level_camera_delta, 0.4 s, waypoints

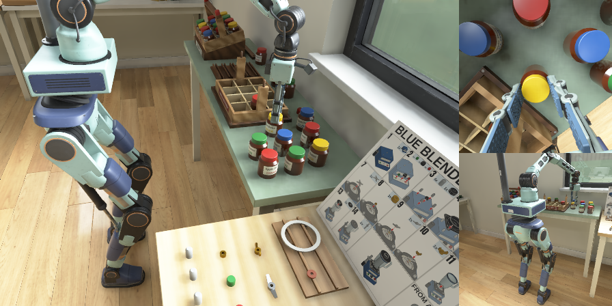R 172 515 903, 0 100 0, -26 0 -97, 43. Base. Camera 1395, 3 60 80, 100 -4 0

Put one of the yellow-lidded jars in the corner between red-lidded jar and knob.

R520428522500500500487 B500500500
